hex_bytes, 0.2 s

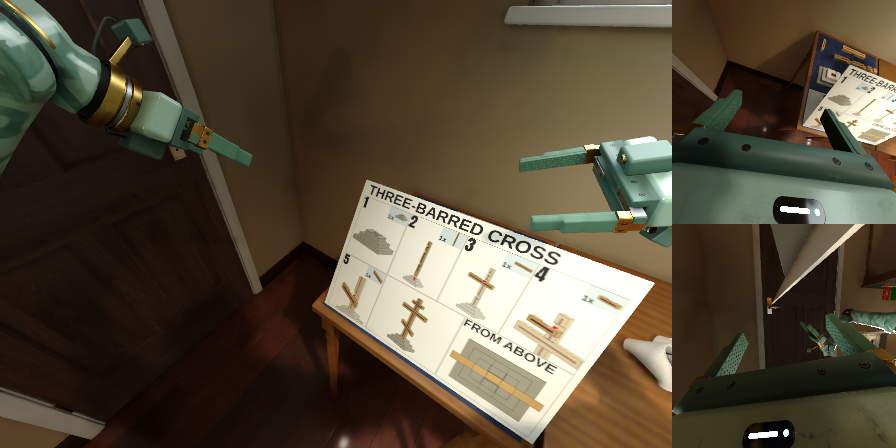R 283 192 291, -85 38 36, -31 20 -93, 110. L -189 168 368, 43 71 57, 84 -8 -54, 110. Base. Camera 522, 0 66 75, 100 0 0

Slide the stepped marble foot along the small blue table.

8008008008008008000008008008008008008000007D96558C9
